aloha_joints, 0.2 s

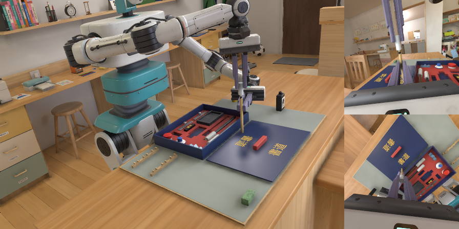R joints 97 -8 -84 51 -87 98 115, 520 67 207, 0 0 -100, -82 -57 0, 16. L joints 24 42 -40 86 144 -46 -99, 516 75 116, 32 -95 0, -95 -32 0, 9. Torso joints 355. Base. Camera 1000 -792 554, -64 66 -41, 75 65 -14
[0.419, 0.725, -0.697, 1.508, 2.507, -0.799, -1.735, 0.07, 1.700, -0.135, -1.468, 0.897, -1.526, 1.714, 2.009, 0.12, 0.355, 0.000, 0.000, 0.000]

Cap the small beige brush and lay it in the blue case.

[0.419, 0.725, -0.698, 1.508, 2.507, -0.799, -1.735, 0.00, 1.688, -0.131, -1.474, 0.908, -1.532, 1.703, 2.013, 0.00, 0.356, 0.000, 0.000, 0.000]
